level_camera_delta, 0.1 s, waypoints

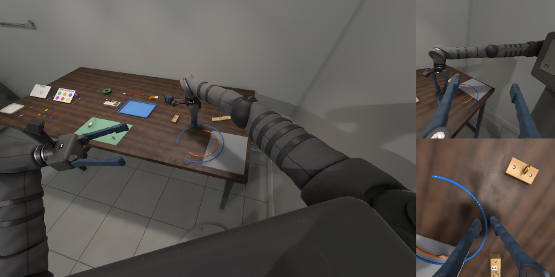R -83 594 599, 0 100 0, -30 0 95, 22. L -264 338 258, 96 7 28, 28 -1 -96, 124. Camera 1421, 0 78 63, 100 0 0

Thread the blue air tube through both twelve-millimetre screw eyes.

R499508501501501500500 L500500500
